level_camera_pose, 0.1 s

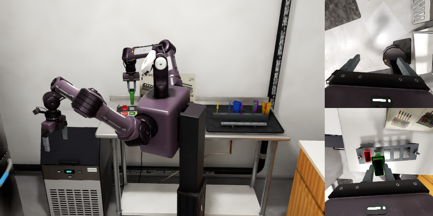R -207 823 2054, 1 100 1, 99 -1 11, 29. L -485 775 1281, -2 100 -2, 40 3 92, 110. Base. Camera 1067, 0 42 91, 100 0 0
R448706764501600501599499511029 L379694570498600498540503592110 B500500500

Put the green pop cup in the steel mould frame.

R449709765500600502599500511000 L379694571498600498540503592110
